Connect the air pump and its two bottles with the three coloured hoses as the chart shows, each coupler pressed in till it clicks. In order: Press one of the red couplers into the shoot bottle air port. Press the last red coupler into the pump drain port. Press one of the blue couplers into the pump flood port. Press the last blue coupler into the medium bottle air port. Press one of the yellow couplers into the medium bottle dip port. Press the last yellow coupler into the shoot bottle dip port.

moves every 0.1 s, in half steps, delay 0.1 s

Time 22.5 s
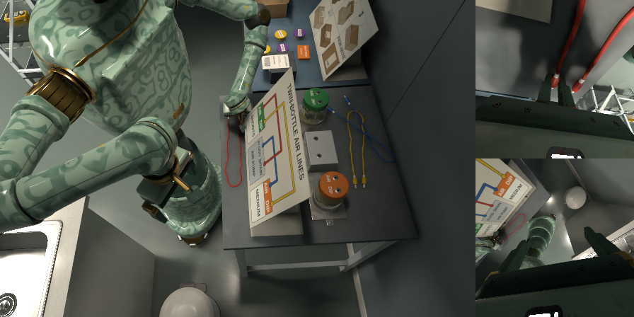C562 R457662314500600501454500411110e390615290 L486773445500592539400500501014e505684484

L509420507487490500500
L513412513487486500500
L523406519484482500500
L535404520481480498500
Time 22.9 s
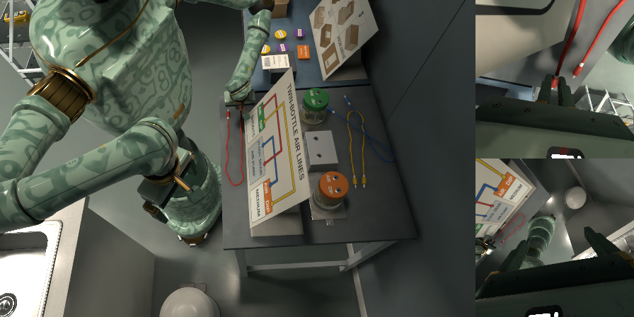C562 R457662314500600501454500411110e390615290 L488758446498595531400500494014e508675493

L545410523480476497500
L551418523479472494500
L556432516478472493500
L558448510476472491500
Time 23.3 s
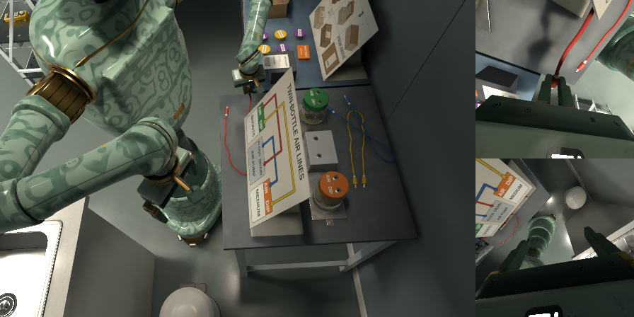C562 R457662314500600501454501411110e390615290 L497740451497599516403501476014e506661511

L560460505476472489500
L561466500477472487500
L561474497477474484500
L564478497475476483500
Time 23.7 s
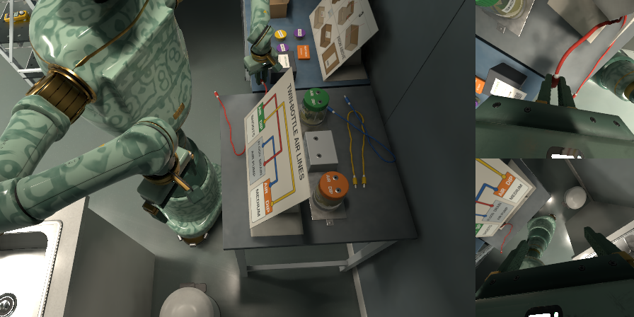C562 R457662314500600501454500411110e390615290 L510730452503600498410502456014e500654523

L563480494475478483500
L565482493475480480500
L569484491473482479500
L570486489472484478500
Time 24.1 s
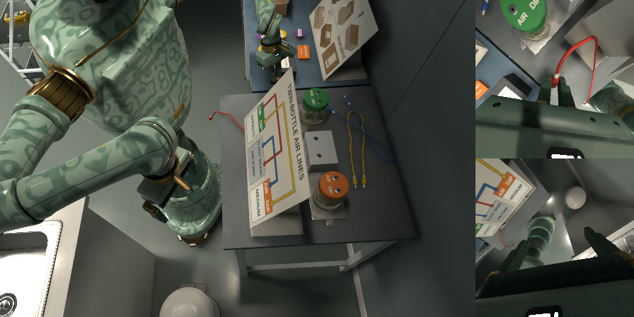C562 R457662314500600501454500411110e390615290 L524726451517597482419503441014e495651528

L566486488472488475500
L566488488472494475500
L566488488472498475500
L562490486472502475500
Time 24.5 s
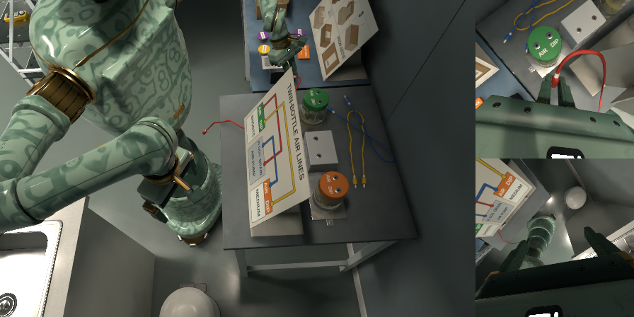C562 R457662314500600501454500411110e390615290 L539724448535587465425503434014e492650531

L558490488470506476500
L556490488470510476500
L552492490469512478500
L544494489471516479500
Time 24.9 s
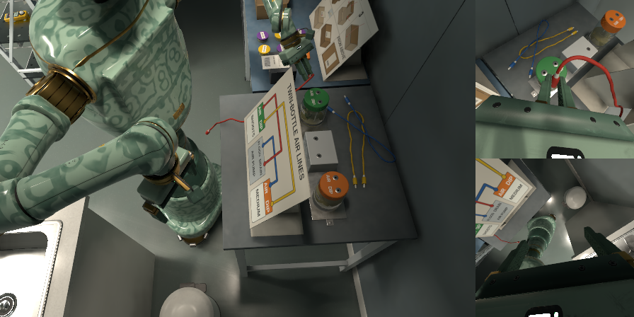C562 R457662314500600501454500411110e390615290 L552721445547570446423503436014e491651532

L539498490471518482500
L532500495474518484500
L524500499477518487500
L513502500481520492500
